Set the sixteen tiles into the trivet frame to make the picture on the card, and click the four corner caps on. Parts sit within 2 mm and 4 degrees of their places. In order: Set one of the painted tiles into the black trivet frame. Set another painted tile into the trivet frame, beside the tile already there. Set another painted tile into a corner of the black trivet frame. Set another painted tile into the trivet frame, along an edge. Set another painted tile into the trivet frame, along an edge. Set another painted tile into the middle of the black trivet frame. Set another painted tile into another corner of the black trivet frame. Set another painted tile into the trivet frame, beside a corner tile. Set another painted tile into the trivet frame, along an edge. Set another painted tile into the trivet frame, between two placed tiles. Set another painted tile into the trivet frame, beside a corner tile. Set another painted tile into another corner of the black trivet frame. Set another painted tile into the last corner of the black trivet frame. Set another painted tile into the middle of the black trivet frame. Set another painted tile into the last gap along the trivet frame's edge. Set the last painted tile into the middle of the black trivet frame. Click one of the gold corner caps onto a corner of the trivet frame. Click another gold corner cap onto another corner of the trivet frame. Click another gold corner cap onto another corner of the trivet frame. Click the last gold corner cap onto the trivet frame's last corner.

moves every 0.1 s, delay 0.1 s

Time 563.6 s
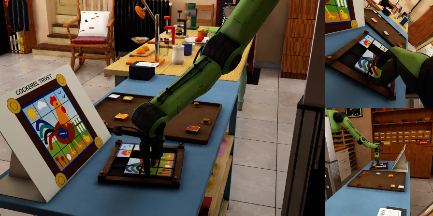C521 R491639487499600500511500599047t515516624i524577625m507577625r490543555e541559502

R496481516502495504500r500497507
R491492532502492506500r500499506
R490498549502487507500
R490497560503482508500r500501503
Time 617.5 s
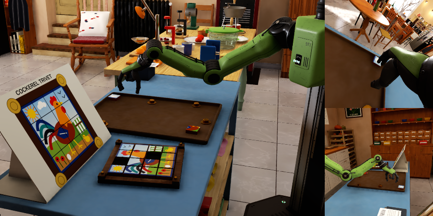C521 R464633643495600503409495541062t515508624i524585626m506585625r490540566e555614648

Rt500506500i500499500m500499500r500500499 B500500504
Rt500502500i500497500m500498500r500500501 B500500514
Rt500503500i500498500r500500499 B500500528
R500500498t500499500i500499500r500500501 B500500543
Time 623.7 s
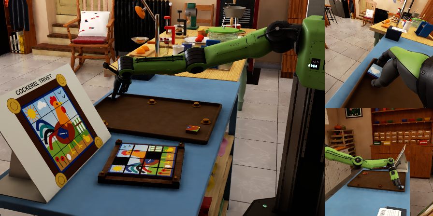C521 R447643650463592511520496598055t515512624i523582626m506582625r490540566e534595624

hold
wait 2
Rt500505500i500495500m500495500
hold
Ri500495500
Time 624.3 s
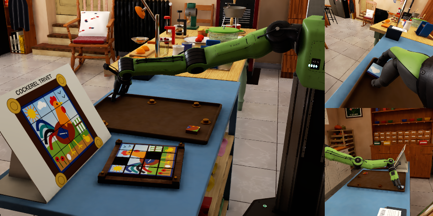C521 R447644650463592512520496598054t515512624i523581626m507581625r490540566e534596624

Rt500504500i500495500m500495500
Rt500504500i500494500m500495500
Rt500504500i500499500m500495500
Rt500499500m500495500
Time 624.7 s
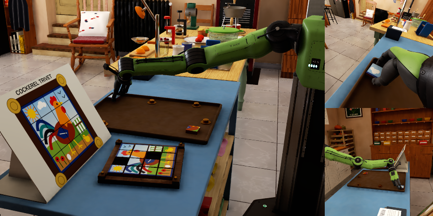C521 R447644650463592512520496598043t515517625i524576626m507575625r490540566e534596624

Rt500500499i500498500m499500500
Rt500505499i500495499m500499499r500500499
Rt501511499i500493499m500497499r500500497
Rt501513499i499493499m500495499
Rr500500497
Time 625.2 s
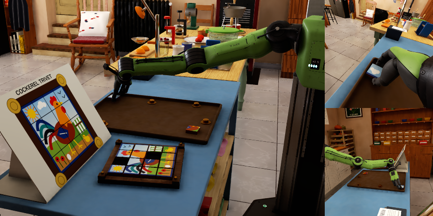C521 R447644650463592511520496598041t515517624i524574626m507573625r490540565e534596624

Rt501512498i499493499r500500497
Rm500495499r500500497
R501500499500501500500r500500497
R503500498500502500500
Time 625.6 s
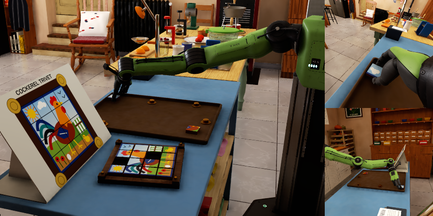C521 R447644650463592511520496598040t515518624i524575626m507573625r490540561e534595624

R507499496500505500500r500501497
R511499494500508500500
R513499493500510500500
R515499492500511500500r500501498
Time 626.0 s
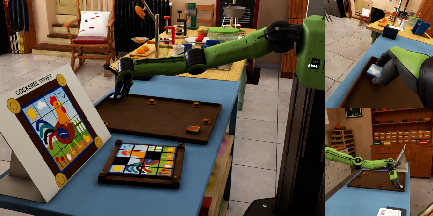C521 R450644649464592514527496596040t515519624i524575626m507573625r490541558e534596624

R515499492500511500500
R515500492500511500500
R512500493500509500500r500501499
R509501495500506500500
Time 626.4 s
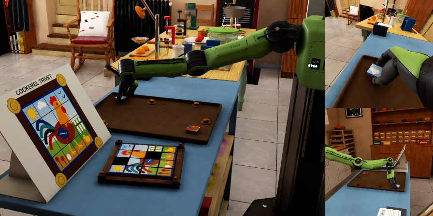C521 R456644646467592520542496591040t515519624i524575626m507573625r490542556e535598623

R505501497500503500500
R503500499
R501500500
hold
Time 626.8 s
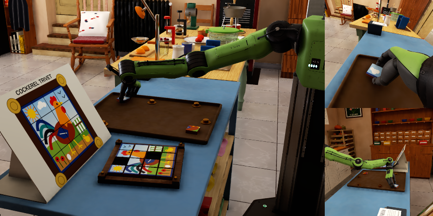C521 R458644644468592522548496588040t515519624i524574626m507573625r490543556e535599622

hold
Rt501506499i500496499m500497499
R500501500t500501500i500500501m500499500
Rt500499500i500502500m500502500
Rt500498500i500503500m500503500
R500500500t500496500i500504499m500504500
R500495500t500493500i500506500m500508500r500499502
R500478500500501500500t500495500m499509500r500499505
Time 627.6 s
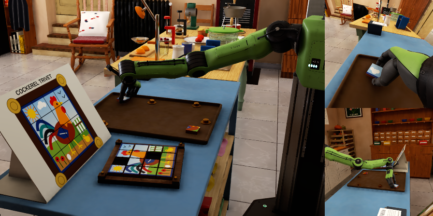C521 R458644644468592522547496588047t515515624i524578625m507576625r490543556e535599622

R500464499500500499500t500498500m499505500r500499506
R497470493498494496500r500499505
R493486486496487493500m500499500r500499505
R489495478494479490500r500499504
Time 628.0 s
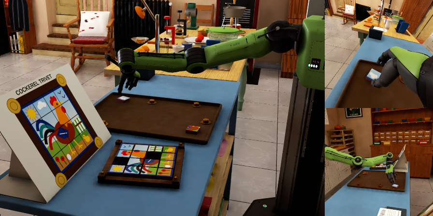C521 R458633643469593520545496589056t515511624i524582626m506583625r490541561e534595624

R486496471494474489500
R486496468494471489500
R487497468495470490500r500500501
R486498467496470491500
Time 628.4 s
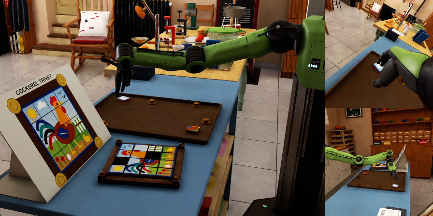C521 R453631630482598500505500600055t515512624i524582626m506582625r490540565e533593620

R486499465498469493500
R486499465499469494500
R486500464500468495500
R486501464501468497500
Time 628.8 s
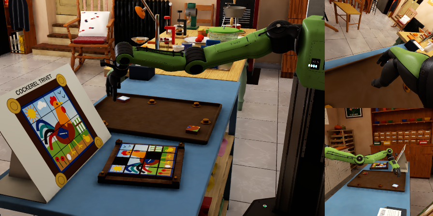C521 R447631615495600492461505592055t515512624i524582626m506582625r490540566e532593614

R486502463502468498500
R487503463503469499500
R488504462504469500500
R490504467505474501500
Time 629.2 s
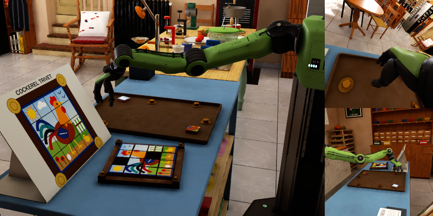C521 R442632600501600496424504565055t515512624i524582626m506582625r490540566e532593608

R493503474504480502500
R496502486502489501500
R498501495
hold
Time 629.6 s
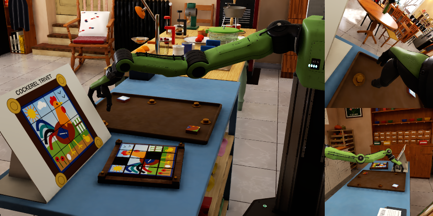C521 R440634591501600501410500544055t515512624i524582626m506582625r490540566e532593603

hold
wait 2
B496500496
B483500486
B467501472
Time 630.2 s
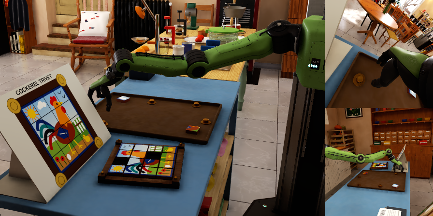C521 R439634592501600501410500544055t515512624i524582626m506582625r490540566e532593604

R502497505 B455502460
R501496506 B451502457
R500499501 B455502462
B468501473
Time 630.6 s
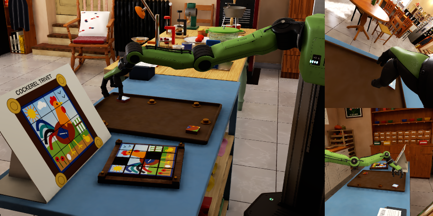C521 R450633629501600500416500554055t515512624i524582626m506582625r490540566e543593630

B485500487
R499501495
R499502495
hold
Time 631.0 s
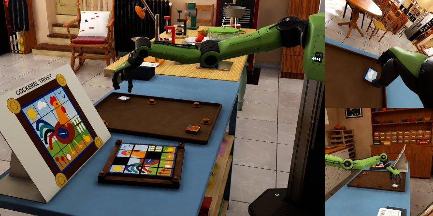C521 R456633646500600500418500558055t515512624i524582626m506582625r490540566e550593643

hold
hold
hold
hold
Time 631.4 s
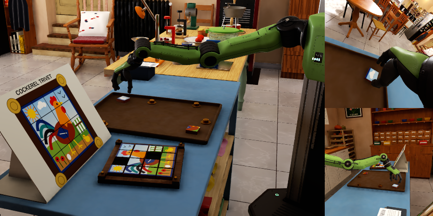C521 R456634646501600500418500558055t515512624i524582626m506582625r490540566e549593643

hold
hold
R500508500
R500516501500501500500
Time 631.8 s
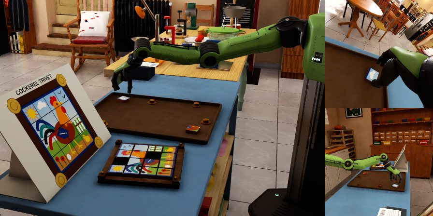C521 R456634646501600500418500558055t515512624i524582626m506582625r490540566e549593643

R501520501
R501519500
R501516500
R500511499
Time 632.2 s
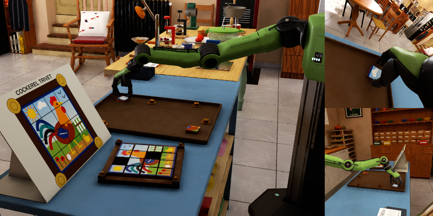C521 R456640646501600500419500558055t515512624i524582626m506582625r490540566e550595642

R500505500
hold
R500500500500500500500
hold
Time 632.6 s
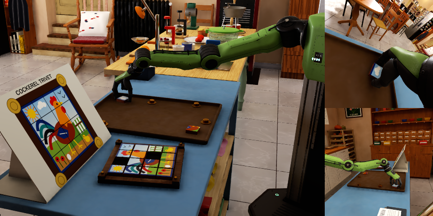C521 R456644646501600500419500558055t515512624i524582626m506582625r490540566e550596642

Rt500504500i500496499m500496500
Rt500505500m500495500
R500499500t500505500i500495500m500495500
Rt500504500i500495500m500495500
Rt500504500i500495500m500495500
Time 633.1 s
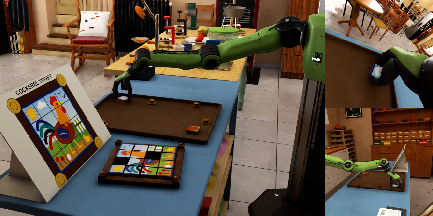C521 R456644646501600500419500558047t515516624i524578625m506577625r490540566e550596642

Rt500504500i500495500m500495500
Rt500499500i500495500m500501500
Rt500502500i499500500m500499500
Rt501507499i499499500m500497499r500500498
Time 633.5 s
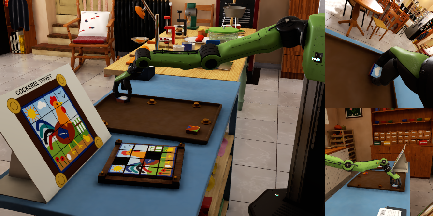C521 R456644646501600500419500558042t515517625i524574625m506574625r490540566e550596642

Rt501513498i499497499m500494499r500500497
Ri500495499
Rt500512498i500493499m500493498r500500497
Rr500500497
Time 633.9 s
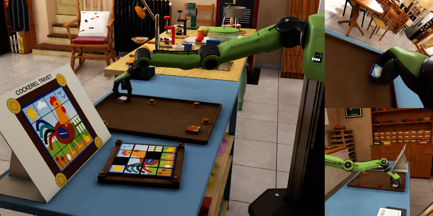C521 R456644646501600500419500558040t515519624i524574625m506574625r490540563e550596642

hold
Rt501512498r500500497
hold
R500498500
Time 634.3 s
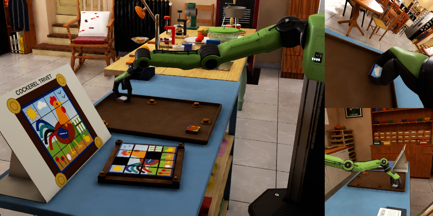C521 R456644646500600500419500558040t515519624i524573625m506573625r490541560e550596642

R500494500r500501497e500494500
R500488500e500488500
R500483500e500483500
R500480500r500501499e500481500
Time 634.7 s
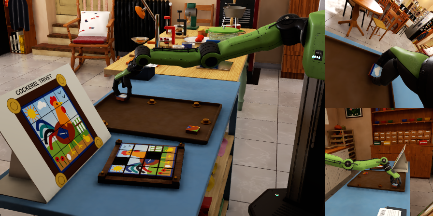C521 R456641646501600500419501558040t515519624i524573625m507573625r490541557e550593642

R500477500e500480500
R500475499e500480501
R501477499e500480500
R501478500e500479500
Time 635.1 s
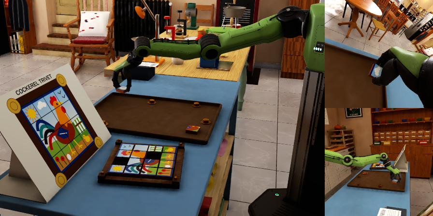C521 R456631646500600500419500558040t515519624i524573625m507573625r490542556e550585642

R500479500e500479500
R500480500e500480500
R500480500e500480500
R501480500e500480500
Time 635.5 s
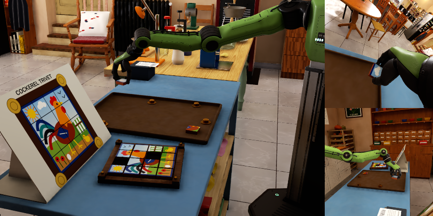C521 R456622646501600500419500558040t515519624i524573625m507573625r490542556e550576642

R501479500e500479500
R500479500e500479500
R500480499e500480500
R500480499e500480500
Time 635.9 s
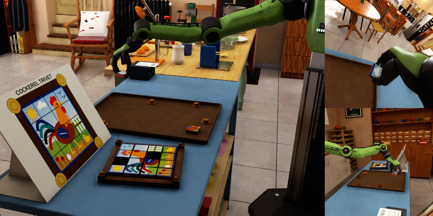C521 R456614646501600500419500558040t515519624i524573625m507573625r490542556e550567642

R500480500e500480500
R500480500e500480500
R501480500e500481500
R501478500e500480500
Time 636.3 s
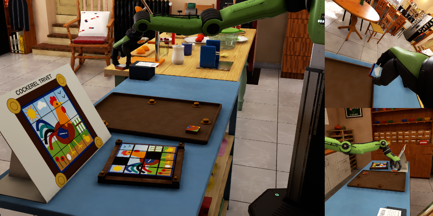C521 R456605646501600500419500558040t515519624i524573625m507573625r490542556e550559642

R500479500e500479500
R500480500e500479500
R500480500e500480500
R501481499e500481500
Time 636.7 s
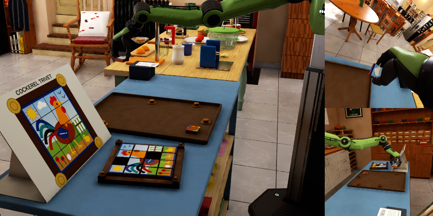C521 R456597646501600500419500558040t515519624i524573625m507573625r490542556e550550642

R501479499e500480500
R500479500e500479500
R500479500e500480500
R500480500e500480500
